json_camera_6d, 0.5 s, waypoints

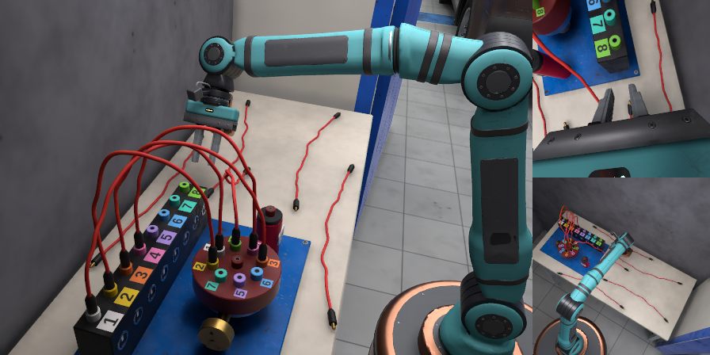R -139 -42 1051, -20 98 7, -96 -21 17, 27. Base. Camera 704, 7 -82 -56
{"arm": {"position": [-0.139, -0.042, 1.051], "rotation": [-0.180, 0.039, -0.983, -0.964, -0.206, 0.168], "gripper": 0.027}, "base": [0.000, 0.000, 0.000]}

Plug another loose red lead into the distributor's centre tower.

{"arm": {"position": [-0.124, -0.020, 1.160], "rotation": [-0.309, 0.070, -0.949, -0.920, -0.274, 0.279], "gripper": 0.027}, "base": [0.000, 0.000, 0.000]}
